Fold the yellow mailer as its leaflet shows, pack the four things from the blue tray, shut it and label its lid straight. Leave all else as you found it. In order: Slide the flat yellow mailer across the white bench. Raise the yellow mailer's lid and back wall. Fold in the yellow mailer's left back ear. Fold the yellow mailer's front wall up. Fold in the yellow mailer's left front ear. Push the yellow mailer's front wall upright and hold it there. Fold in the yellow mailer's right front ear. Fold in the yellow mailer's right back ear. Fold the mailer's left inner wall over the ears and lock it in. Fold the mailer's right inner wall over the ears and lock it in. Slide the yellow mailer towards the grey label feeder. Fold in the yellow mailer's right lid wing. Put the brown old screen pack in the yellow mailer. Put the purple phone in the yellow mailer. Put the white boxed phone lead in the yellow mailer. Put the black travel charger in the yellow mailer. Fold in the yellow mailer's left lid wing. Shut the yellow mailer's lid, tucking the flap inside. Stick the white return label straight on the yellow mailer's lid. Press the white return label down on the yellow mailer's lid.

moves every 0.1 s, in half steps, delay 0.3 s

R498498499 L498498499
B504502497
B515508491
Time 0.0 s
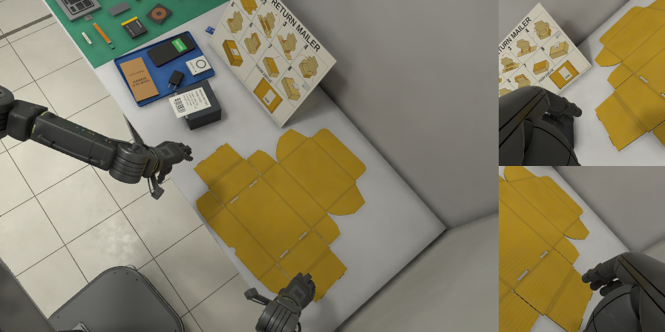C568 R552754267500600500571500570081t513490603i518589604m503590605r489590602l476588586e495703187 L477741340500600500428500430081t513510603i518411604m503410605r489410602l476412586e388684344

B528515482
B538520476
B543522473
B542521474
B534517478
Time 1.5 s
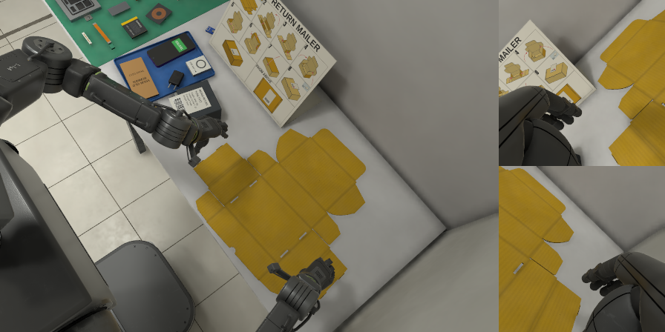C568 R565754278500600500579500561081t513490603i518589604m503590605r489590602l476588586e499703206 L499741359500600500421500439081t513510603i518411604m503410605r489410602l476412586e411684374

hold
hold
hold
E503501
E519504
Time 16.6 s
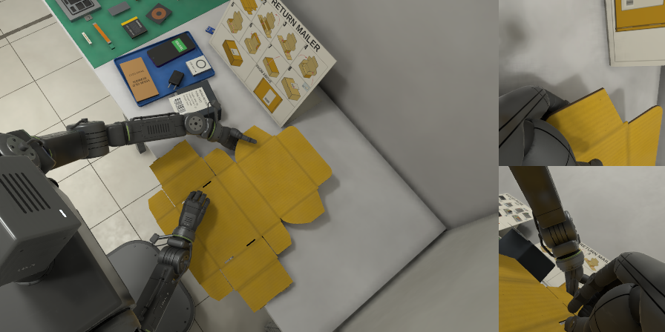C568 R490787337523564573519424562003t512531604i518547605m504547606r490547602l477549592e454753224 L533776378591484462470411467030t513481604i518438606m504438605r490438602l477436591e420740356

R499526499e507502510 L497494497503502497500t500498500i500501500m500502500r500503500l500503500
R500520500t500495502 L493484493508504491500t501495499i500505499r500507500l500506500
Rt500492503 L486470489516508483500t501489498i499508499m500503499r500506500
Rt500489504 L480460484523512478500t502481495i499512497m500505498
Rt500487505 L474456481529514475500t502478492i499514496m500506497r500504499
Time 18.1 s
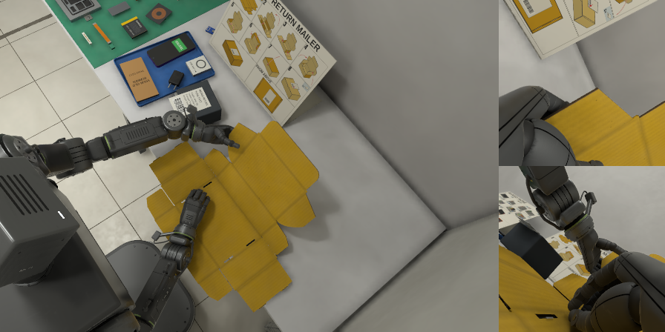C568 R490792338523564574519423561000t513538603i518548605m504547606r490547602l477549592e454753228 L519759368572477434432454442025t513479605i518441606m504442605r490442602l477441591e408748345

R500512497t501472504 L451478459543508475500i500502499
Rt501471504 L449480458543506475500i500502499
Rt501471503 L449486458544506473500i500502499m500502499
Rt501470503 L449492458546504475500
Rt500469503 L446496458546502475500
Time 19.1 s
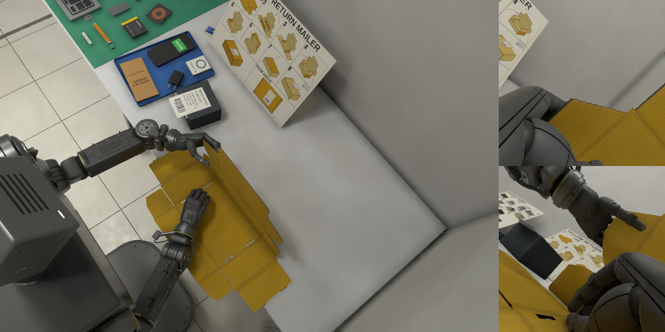C568 R490791339523564574519423561000t513535603i518547605m504547606r490547602l477549592e455753228 L500754353562498422423514438023t513478604i518443605m503443605r490443602l477441591e395752332

L449524458543494475500e464498463
L451528459543494475500e461494471
L452532460543492475500e465494473
L454536462542492473500e468492473
Rt500469502 L455540463542490473500i499501501e474494472
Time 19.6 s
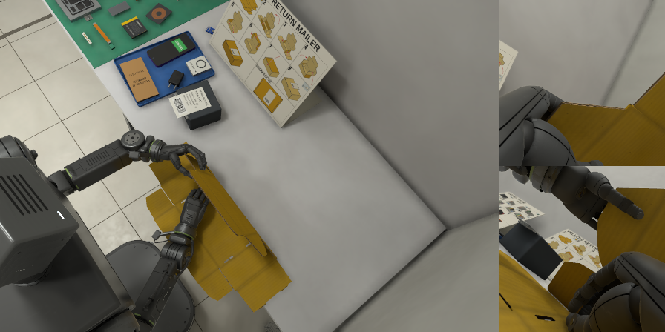C568 R490791339523564574519423561000t513534604i518547605m504547606r490547602l477549592e455754228 L489757345566510425430545445023t513478604i518443605m503443605r490443602l477441591e389753321

Rt500468502 L458544463542488473500e478494477
L461548466542488470500e481494485
L464548469539488471500e486496495
L474536478528492479500e490496502
Li501501499m499500500
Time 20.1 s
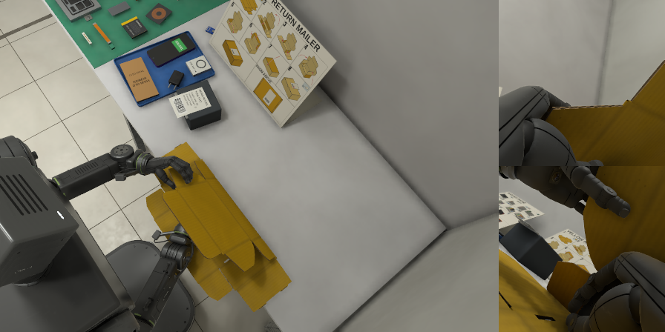C568 R490791339523564574519423561001t513534603i518547605m504547606r490547602l477549592e455754228 L480765337573518434444571458023t513478604i517443606m503443605r490443602l477441591e383752316

L496508496507498496500
Rt500478504m500499500 Lm500501500
Rt500497501i500497499m500497499
Rt501506498i499494498m500496498 L500500497
Rt501508497i499493498
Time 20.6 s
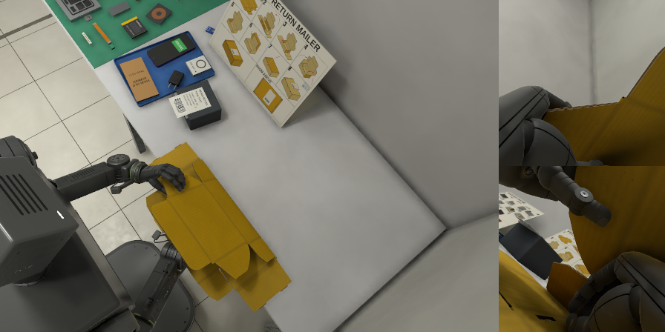C568 R490791339523564574519423561000t513534603i518547605m504547606r490547602l477549592e455753228 L476771334578519441455583467024t513478604i518442606m503442605r490443602l477441591e381751315

Rt501503499i499494498 L506492503496502504500
Rt500492503i500501500m500502501 L514478511483506515500i500502499
Rt500489504 L525464518471510522500i500502499
Rt500488504m500502501 L530454523464512527500
Rt500487504i500499500 L536452529460514528500t500502500i500499500m500498500r500498500l500497500
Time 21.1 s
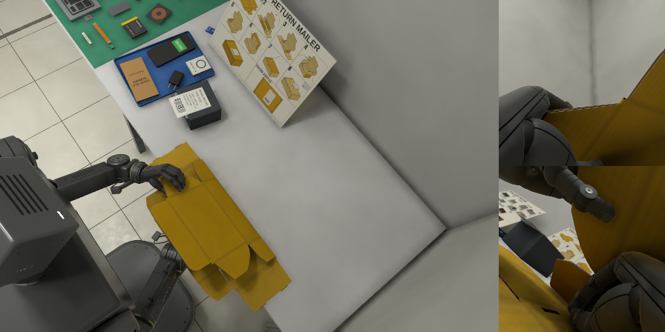C568 R490793338523564573519423562000t513540601i517546605m503545604r490547602l477549592e454753228 L477770335578519440454582466023t513478604i518443605m503443605r490443602l477441591e381751315

Rt500486504 L542454534458512530500i500498500m500497500
Rt499485505 L546458538457510528500t500503500i500496500m500496500r500496500l500496500e505490573
Rt499484505 L551460540457510528500i500496500
Rt500483504 L552464541457508528500t500504500i500495500m500496500r500496500l500497500
Rt500481504 L555470544456506527500t500503500
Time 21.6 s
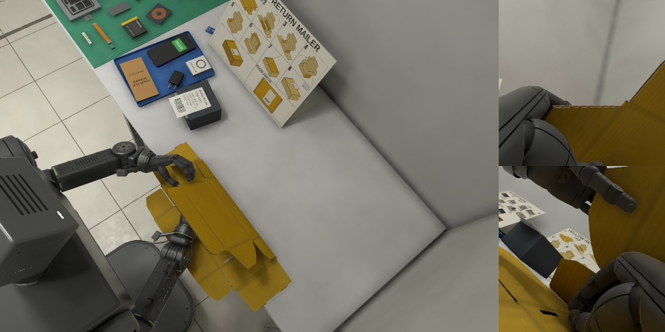C568 R490792338523564573519423561000t513538602i517548606m503547605r490547602l477549592e454753228 L483762339569516429437561453026t513480604i518442605m503442605r490441602l477439591e379750324

Rt500480504 L556474545454504528500t500504500i500497500m500496500r500497500l500497500
Rt500479504 L559480545454504528500
Rt500478503 L559484545454504528500t500504500i500498500m500497500r500497500l500496500
Rt499477503 L558492546456502527500i500498501
Rt499476503 L558498546456500527500t500504500i500497501m500497500r500496500l500497500
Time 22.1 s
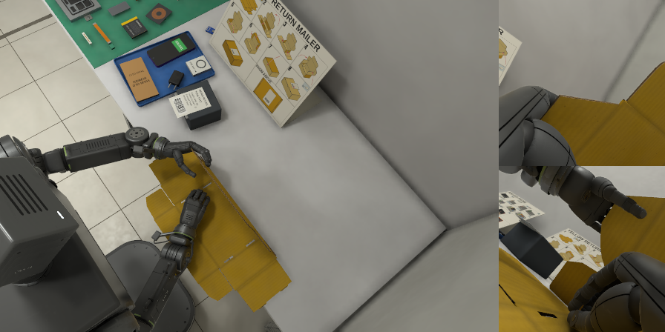C568 R490792338523564573519423561000t513537604i517548606m503547605r490547602l477549592e454753228 L494755348562506422425532442037t512485604i518435605m503436605r490436602l477435592e383747338

Rt499476504 L559502545456498527500i500498500l500498500
Rt499475504 L559506545456496527500t500503500i500498500m500496500r500496500l501498500
Rt499474504 L558512544456496527500l501498500
Rt499474503 L544512558457496525500t500502500i500498500l500498500
Rt500473503 L518504586461494524500l500498500
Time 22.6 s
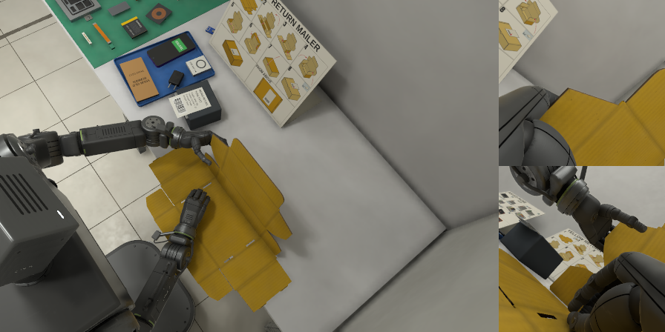C568 R490792339523564573519423561000t513536603i517547606m503547605r490547602l477549592e454753228 L505753357561492421421499439045t512489604i518432606m503432605r490431602l476430592e391744350

Rt499472503 L492496613467494521500
L474490629468494519500e504468545
R498502496t499468502i500502500m500503500r500503500l500503500 L468490618481498515500t500494500i500505500m500505500r500505500l500506500e507472537
R498484496 L471496580503506508500t500489500i500510500m500511500r500511500l500512500
R501464496494496500500t500467502i500505500m500505500r500505500l500505500 L476500540525514499500t500488500i500512500m500512500r500512500l500512500
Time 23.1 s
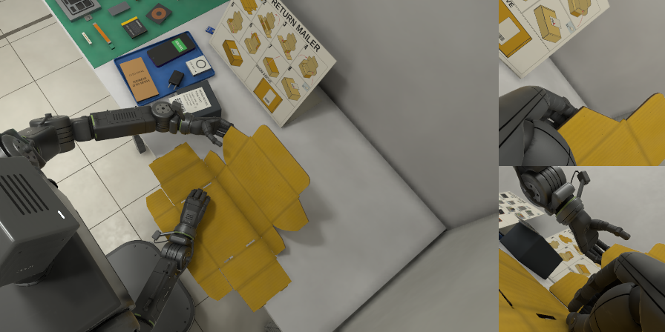C568 R490792339523564574519423561000t513535603i517547605m503547605r490547602l477549592e455753228 L511754372566481427425469441050t512492604i518429606m503430605r490429602l477427592e399740359

R504448496484486499500t500465500i500509500m500509500r500508500l500508500 L478502515538520495500t500489500i500512500m500513500r500512500l500512500
R510442493476478499500t501466497i500514500m500514500r500512500l501511500 L479504502545522493500t500491500i500506500m500506500r500505500l500505500
R519446482469472498500t501471494i500517500m500515500r500516500l500515500 L482506499546524492500t500497500i500506500m500506500r500505500l500505500
R530458471466470498500t501490497i500515500m500514500l500516500e707474453 L483510498548524493500t500497500r500504500
R540474461463470498500t500510502m500510500r500511500 L486512498546524492500t501496499i500505499m500503499r500503500
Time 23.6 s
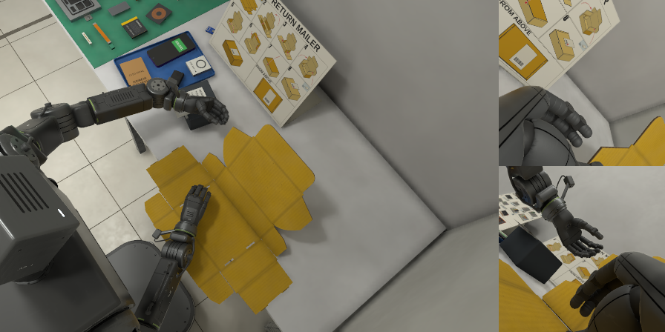C568 R491785339519569570515427567043t514501605i517557605m503557605r490557602l477559592e464755222 L505754386560491421422474444020t512477605i518444606m503445606r490444602l477443592e401735365

R545488455462470500500t499516503 L486514498548524493500t500499500i500501500m500501500
R550496453462470500500t499513502m500502500 L489516498548524493500t500499500
R554500452462468500500 L491516495548524493500
R555500453462468500500t499503500 L494518495546524492500
R555502453462470500500 L494518495546524492500
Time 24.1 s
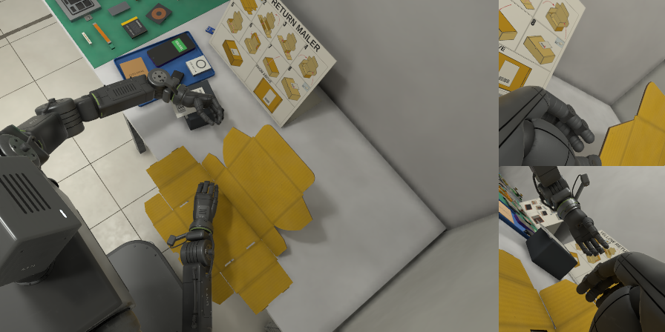C568 R497780333508582557501443582058t514502604i517572605m503572605r490572603l477575592e495750216 L502758385548513413413493451012t513473604i518449605m503449605r490448602l477446592e403733367

R555502453462470500500 L497518494546526492500
R554504455462470500500 L497518494548526493500
R552508456462470500500 L498520493548524493500
R547518462462470500500 L498518493548524490500
R539532471462470500500 L498518493546524492500
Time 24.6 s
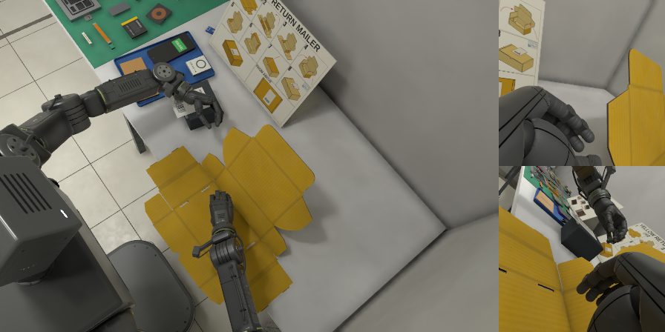C568 R506781324499594535482465592054t513506605i517572605m503572605r490573602l477575592e526729218 L500762385535539415406511467013t513473604i518448606m503448606r490448602l477446592e408731369

R531540479463470498500e546368632 L498518493546524492500
R528538491463472495500e524400629 L500520492548524493500
R523532497469476495500e506446596 L498520490548524493500
R511526500e496486557 L498520490548524493500
R500524500e492512526 L498518490546524492500e503490508
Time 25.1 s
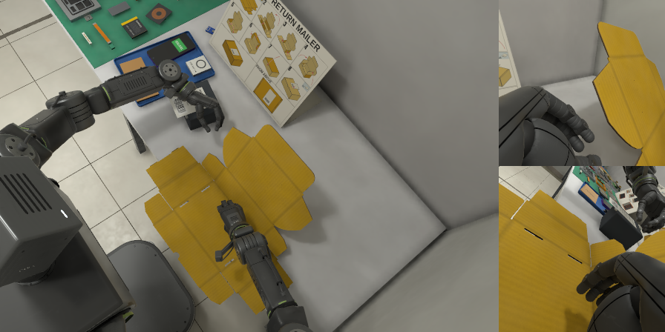C568 R514787317494600507460491591053t513506605i517572605m503572605r490573602l477575592e543700238 L500768384523565428404525491013t513473604i518448606m503448606r490448602l477446592e411729371

R497524497 L500518489546526492500
R497520497 L500520489546526492500
R497514497 L500522489546524492500
L500522489545522493500
Rm500501501 L501522490542520493500
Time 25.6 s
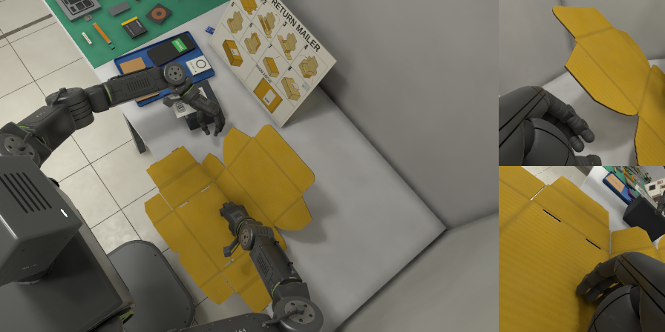C568 R515792317495600499454499589053t513506605i517572605m503572605r490573602l477575592e543698245 L500772383518583447405529514013t513473604i518448606m503448606r490448602l477446592e410728372

L501524490532516495500
L501524493520510497500
L501524493510506498500
Ri500501500m500502502 L501524493
Rt500502500 L501524493
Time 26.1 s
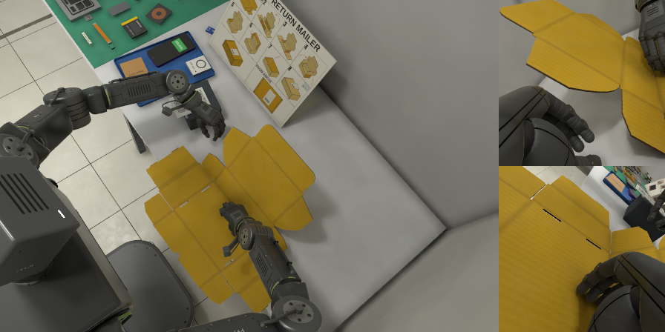C568 R515792317496600498454500589054t513505604i517572605m503571604r490573602l477575592e542699245 L499777382516594469410526535013t513473604i518448606m503448606r490448602l477446592e409728372

Rm500503502 L500524494
L500524494
L500524494
R498512496497500500500 L501522493
Rt500502501m500503502 L500520494
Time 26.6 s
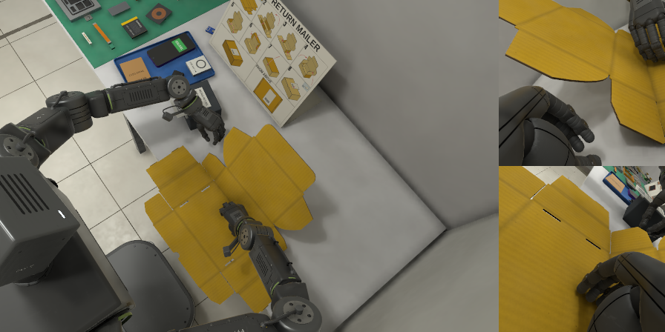C568 R515792317496600499454499589054t513505604i517573605m504571605r490573602l477575592e543699245 L500782381516595471411526537013t513473604i518448606m503448606r490448602l477446592e410730370

L501514496
Rm499504502
Rt499502500
Rt499500500m499502502
Rt500504500i500498500m500499501
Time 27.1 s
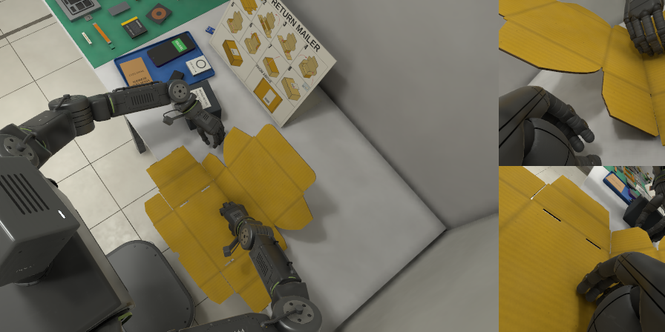C568 R515792317496600498454500589054t513506605i517573605m504572605r490573602l477575592e543699245 L500786380516595471411526537013t513473604i518448606m503448606r490448602l477446592e411731369

Rt500509499i500495500m500498500
hold
Rt500507500 L501502484500498500500
Rt500505500i500499500m500499501 L504510455500494500500
Rt500503500i500501500 L494510434503490497500
Rt500502500 L474498431508482491500e415510488
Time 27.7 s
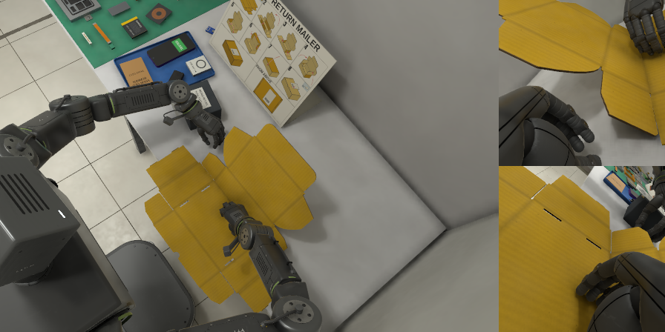C568 R515792317496600498454500589050t513508604i517570605m503572604r490573602l477575592e543699245 L500786380516595471411526537013t513473604i518448606m503448606r490448602l477446592e412731369

Rt500501500 L454484435515476484500e384500492
Rm500500501 L447476434519470480500
Rt500499500i500501500 L452476422519466477500
L466476408518464475500i500501499
Ri500502500 L484478400513460477500e427548409
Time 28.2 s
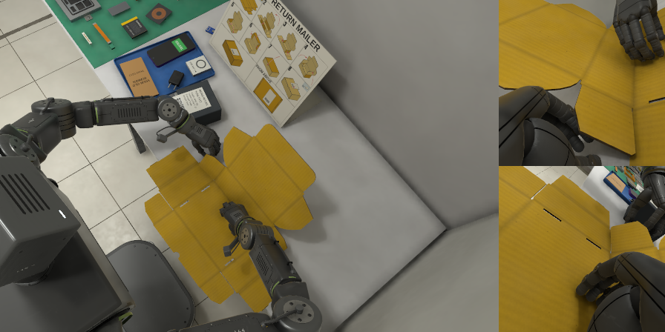C568 R515792317496600498454500589050t513508604i518570605m504572604r490573602l477575592e542699245 L496786370523595479408528529013t513473604i518448606m503448606r490448602l477446592e400733367

L503480401508458480500e453584357
L519488413504452484500e482602312
L529496428502446489500
L538506442501444496500i500499501
L544514453500444500500i500498501e566558290
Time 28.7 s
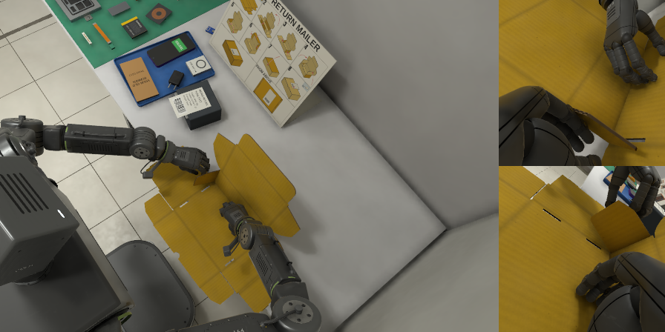C568 R515792318496600498454500589051t513507604i518570605m504571604r490573602l477575592e542699245 L492783352539592496408539508012t513473604i517449605m503449606r490448602l477446592e382738355

L553522465500444503500e582536319
L562530476500448503500e593518349
L559528481501456501500e587506387
L541520489i501499500e562500429
Le533498462
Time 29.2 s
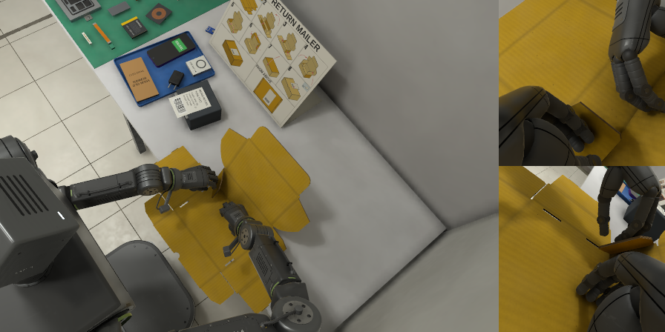C568 R515792317496600498454500589051t513508604i518571605m504572604r490573602l477575592e542699245 L501784342541590511413543476012t513473604i517449605m503449606r490448602l477446592e389753316

hold
hold
hold
hold
L484474485e477500503
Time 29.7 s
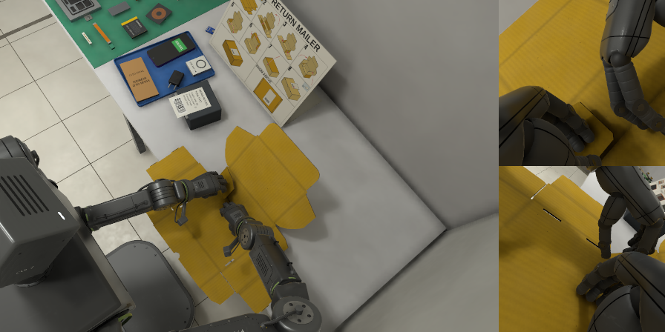C568 R515792317496600498454500589051t513508604i518571605m504572604r490573602l477575592e542699245 L507787341539591518417542463012t513473604i518448605m503449606r490448602l477446592e400754302

L465446470t500503500i499496501m500497500r500497500l500497500e451498514
L439428451500508494500t500508500i499490501m500491500r500492500l500492500e413490520
L419428434500514486500t500513500i499483500m500486500r500489500l500489500e386478516
L401448418499520480500t500514500i500482499m500487500r500486500l500486500e366462500
L394472405498524476500i500491499m500491500e358446484
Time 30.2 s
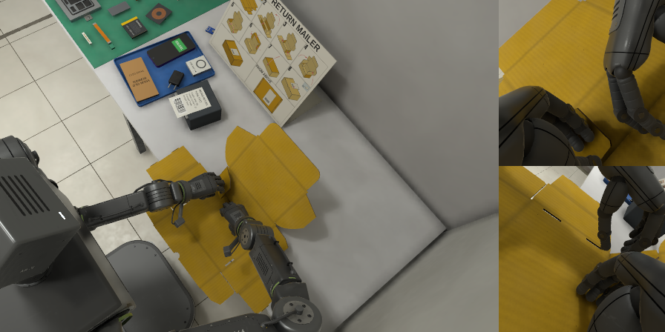C568 R515792317496600498454500589051t513508604i518571605m504572604r490573602l477575592e542699245 L504782338538591518417543463016t513475604i518446606m503447606r490446602l477444592e397754302

L392496396498526476500i500499500
L395514387498526476500
L399526383498526476500
L406538381498526476500
L413556385498526476500
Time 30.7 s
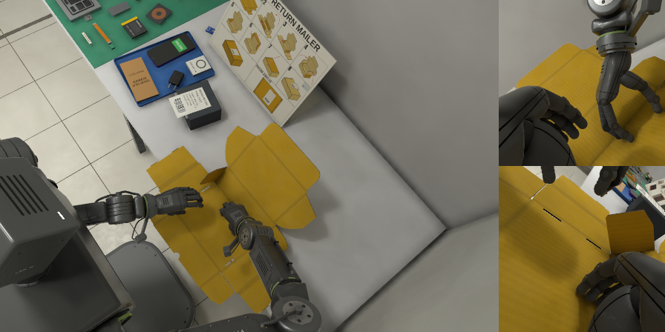C568 R515792317496600498454500589051t513508604i517571605m504572604r490573602l477575592e542699245 L485775321552584512419553474047t512490605i517430605m503431606r489431602l477429592e373746301

L426572397498526476500
L465590432498526476500
L508596469499526477500
L542572502499526477500
L558536517498524479500
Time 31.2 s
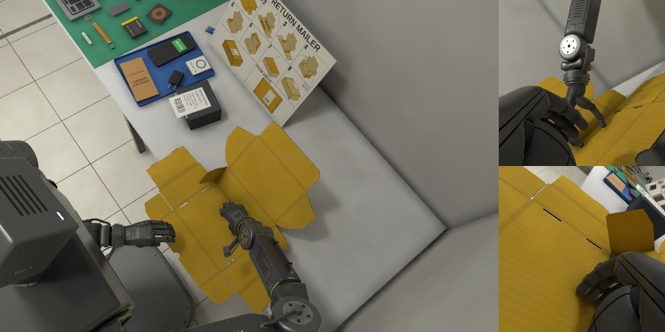C568 R515792317496600498454500589051t513508604i517571605m503572604r490573602l477575592e542699245 L469784299567575501426566487046t512490605i517431606m503431606r490431602l477429592e357734293

L553488517498518484500
L541452514500512492500t500499500i500501500m500501500r500501500l500501500
L530428515500508497500
L529422522t500498500i500502500m500502500r500502500l500502500
L534424534500504500500t499493500r500506500l500506500
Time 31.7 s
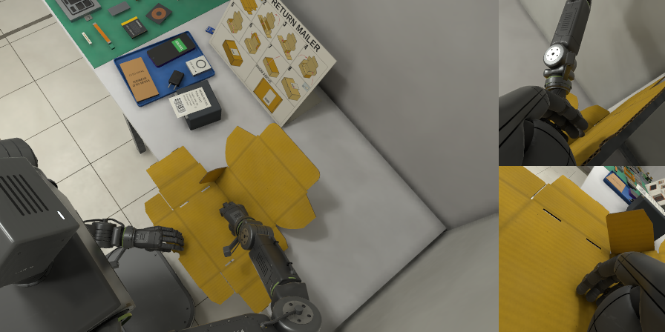C568 R515792317496600498454500589051t513508604i518571605m504571604r490573602l477575592e542699245 L477793298576564489435576497046t512490605i517431606m503431606r490431602l477429592e366743303

L542432545501504499500t499484499i500505499m501503499l500505500
L552444552500506500500t499474496i500509498m501505498
L561460558t499473495i500509498
L568478559500506508500i500506499m500503499
L568494556500504514500t497506501i500495501m500498501r500498500l500498500
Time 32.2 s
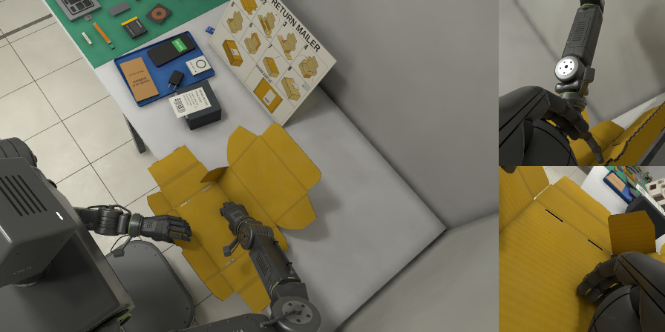C568 R516792317496600498454500589051t512508604i517572605m503572604r490573602l477575592e542699245 L484778304575564486435576500038t516487604i517437605m504435605r490437602l477435592e366744316

L552500541500502514500t496511502
Lt494514502
L513502512502500504500t494511501
Lt493508500
hold
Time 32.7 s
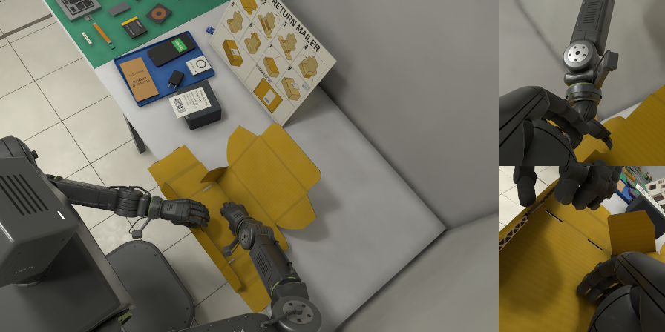C568 R516792317496600498454500589052t512508604i517572605m503572604r490573602l477575592e542699245 L494776313571569484431572502034t516483604i517437605m504436605r490435602l477433592e375747331

Lt493503499
L499498501t493501499
L489474498t492500499
L474448495501500501500t496498499i500502500m500502500r500503500l500502500
L446432496500494506500t499490500i500507500m500508500r500509500l500508500
L419436498499486513500t501486500i500511500m500511500r500512500l500511500
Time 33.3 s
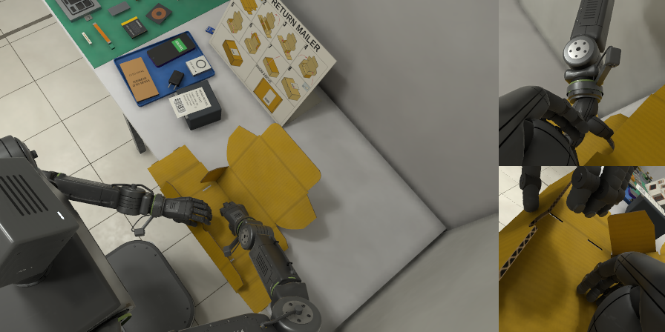C568 R516792317496600498454500589052t512508604i517572605m503572604r490573602l477575592e542699245 L495775314570570484430571502043t514491605i517436605m504435605r490435602l477433592e377747333

L400462510499480518500t501487500i500510500m500510500r500506500l500510500
L389490522501476520500t501489500i500504500m500505500r500505500
L385514532499476521500t500496500i500503500m500503500
L384528539499474521500t500496500
L384538542501474523500i500501500
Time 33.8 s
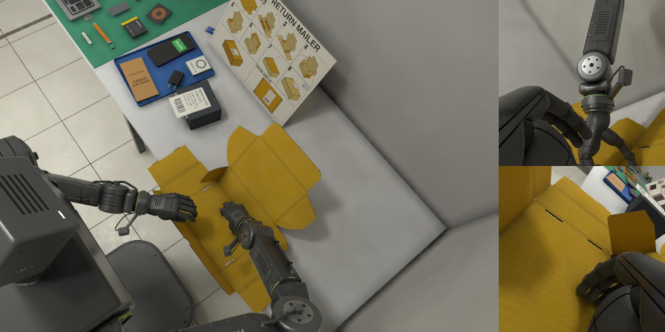C568 R516792318496600498454500589052t512508604i518572605m503571604r490573602l477575592e542699245 L484765314567573488426567498022t512480604i517446605m504445605r490445602l477444592e365741332

L388546543501474523500t501491498i500504499m500503499
L399560543501476523500t500498500i501500500m499500500
L416574542501476523500
L444576536501476523500i500498501
L470570526501476523500m500499500
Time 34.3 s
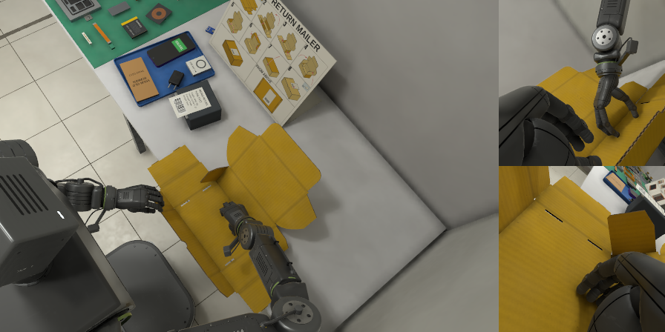C568 R516792318496600498454500589052t512508604i517572605m503571604r490573602l477575592e542699245 L460772322556583498418555483009t513471604i517450605m504450605r489448603l477446592e344725317

L486548515500482517500t500501500
hold
L499512501
L500504500
hold
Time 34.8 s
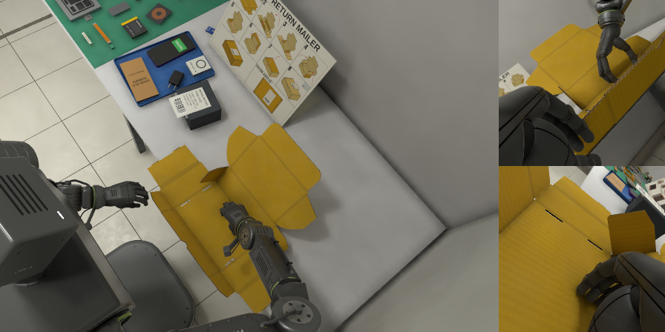C568 R516792318496600498454500589052t512508604i517572605m503571604r490573602l477575592e542699245 L451784328545589505415544472012t513472604i518448606m503448605r489448603l477446592e344724310

hold
L509540511
L519572523499502501500
L535556539497504506500
L548512548495506509500e533530611
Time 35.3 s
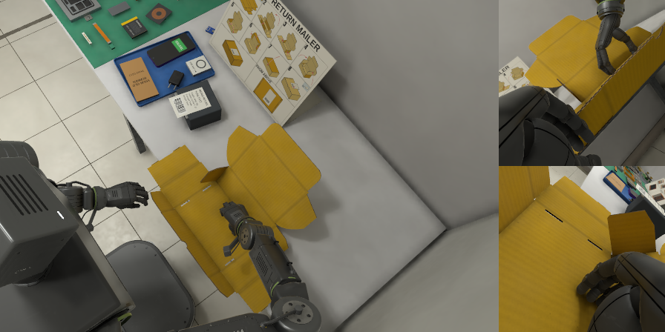C568 R516792317496600498454500589052t512508604i517572605m503571604r490573602l477575592e542699245 L450786328543590506415543470013t513473604i517448606m503448605r489448603l477446592e345725308

L559474551489506514500
L569458549484506520500
L577454537482506525500
L581458522480506527500m500500501
L582464498480508530500
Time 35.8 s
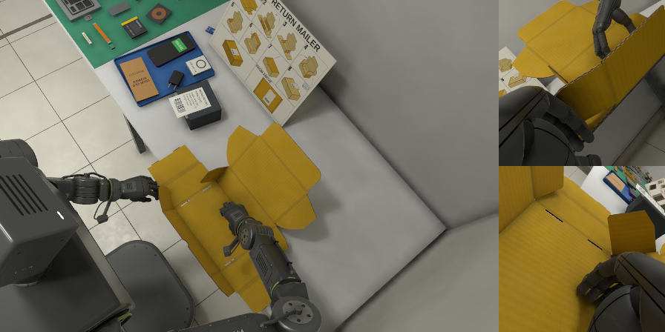C568 R516792317496600498454500589052t512508604i517572605m503572604r490573602l477575592e542699245 L459791336539592501412537471012t513473604i517448606m503448605r489448603l477446592e351732322

L580468474480510530500
L576472454480514527500
L573478443482516522500
L568488437485518519500m500500499
L559500432486520517500
